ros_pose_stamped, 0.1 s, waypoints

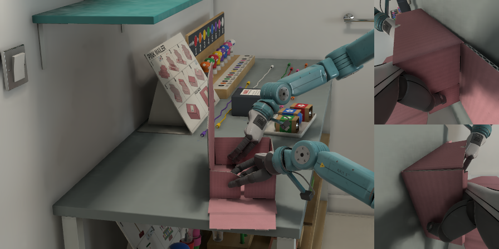R 544 -104 29, 65 9 -75, -9 99 4, 8, tips 14 36 122, 21 59 124, 4 60 123. L 517 130 49, 86 20 -47, -22 97 -1, 0, tips 16 -41 124, 20 -53 125, 5 -54 125. Base. Camera 331 1531 653, 20 -93 -30, -98 -20 -3
right_pose: {position: {x: 0.5436, y: -0.1042, z: 0.0286}, orientation: {x: -0.035, y: 0.936, z: 0.036, w: 0.350}}
right_gripper: {position: 0.0080}
right_thumb: {thumb_x: 0.0142, thumb_y: 0.0364, thumb_z: 0.1222}
right_index: {index_x: 0.0214, index_y: 0.0589, index_z: 0.1242}
right_middle: {middle_x: 0.0039, middle_y: 0.0597, middle_z: 0.1232}
left_pose: {position: {x: 0.5169, y: 0.1301, z: 0.0491}, orientation: {x: -0.098, y: 0.850, z: 0.055, w: 0.514}}
left_gripper: {position: 0.0000}
left_thumb: {thumb_x: 0.0157, thumb_y: -0.0414, thumb_z: 0.1237}
left_index: {index_x: 0.0200, index_y: -0.0525, index_z: 0.1248}
left_middle: {middle_x: 0.0050, middle_y: -0.0537, middle_z: 0.1246}
base: {forward: 0.0000, left: 0.0000, turn_left: 0.000}

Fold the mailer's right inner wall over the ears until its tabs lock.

right_pose: {position: {x: 0.5456, y: -0.1056, z: 0.0119}, orientation: {x: -0.041, y: 0.929, z: 0.045, w: 0.366}}
right_gripper: {position: 0.0000}
right_thumb: {thumb_x: 0.0183, thumb_y: 0.0615, thumb_z: 0.1112}
right_index: {index_x: 0.0204, index_y: 0.0429, index_z: 0.1172}
right_middle: {middle_x: 0.0049, middle_y: 0.0544, middle_z: 0.1211}
left_pose: {position: {x: 0.5200, y: 0.1318, z: 0.0465}, orientation: {x: -0.099, y: 0.846, z: 0.058, w: 0.521}}
left_gripper: {position: 0.0005}
left_thumb: {thumb_x: 0.0223, thumb_y: -0.0792, thumb_z: 0.1008}
left_index: {index_x: 0.0196, index_y: -0.0307, index_z: 0.1136}
left_middle: {middle_x: 0.0052, middle_y: -0.0395, middle_z: 0.1166}
base: {forward: -0.0002, left: -0.0002, turn_left: 0.000}
